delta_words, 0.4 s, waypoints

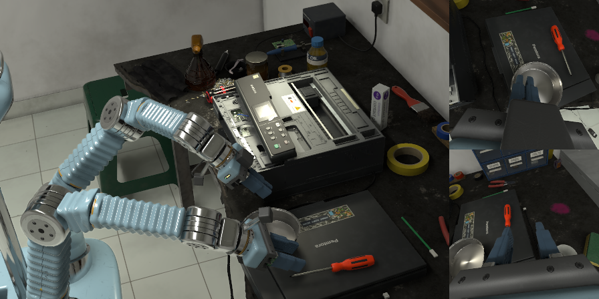R 64 1102 1041, 80 57 16, 20 0 -98, 42. L 13 1131 1285, 68 72 -11, -17 1 -99, 6. Camera 1298, -4 62 79, 100 7 0

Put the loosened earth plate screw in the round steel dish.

R right 0 tipaway 0 L right 11 down 66 near 49 tipaway 0 close 1
